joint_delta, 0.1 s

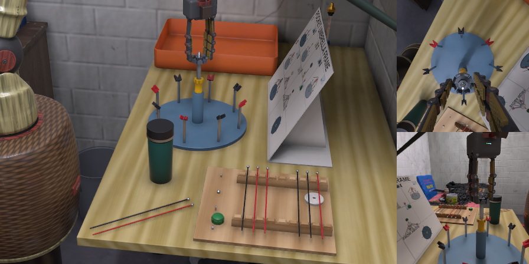R joints -43 19 24 85 0 52 98, 477 424 1104, 0 0 -100, 82 57 0, 49. Torso joints 324. Camera 651 -1213 1831, -9 85 -52, 99 12 2

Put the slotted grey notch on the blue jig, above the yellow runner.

R500500501501500499502513
